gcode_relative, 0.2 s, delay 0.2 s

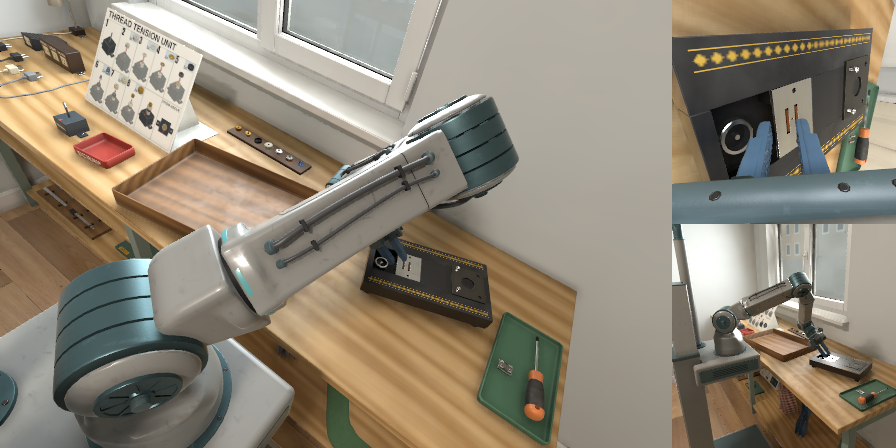R 585 -113 68, 25 -66 -71, 25 -66 71, 22. Base. Camera 3 -196 662, 66 29 -69, 55 -81 18

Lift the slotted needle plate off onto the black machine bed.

G91 G1 X1.1 Y-2.7 Z-2.2
